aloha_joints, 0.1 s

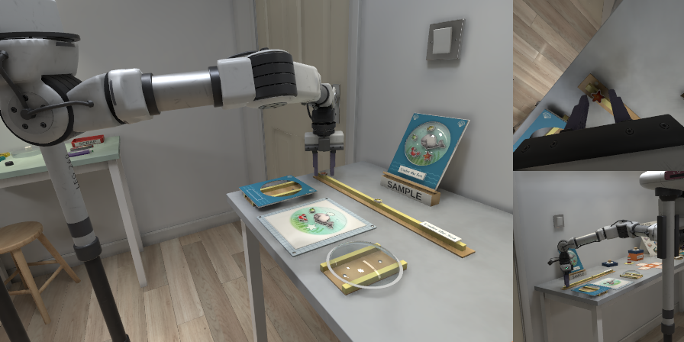R joints -2 94 -106 66 -81 77 -11, 770 357 29, 1 -1 -100, 98 -20 1, 37. Torso joints 655. Base. Camera 564 -495 357, 0 94 -34, 100 -3 -8
[-0.041, 1.632, -1.849, 1.153, -1.407, 1.346, -0.200, 0.33, 0.655, 0.000, 0.000, 0.000]

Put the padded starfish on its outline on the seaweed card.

[-0.041, 1.632, -1.849, 1.153, -1.407, 1.346, -0.199, 0.18, 0.655, 0.000, 0.000, 0.000]
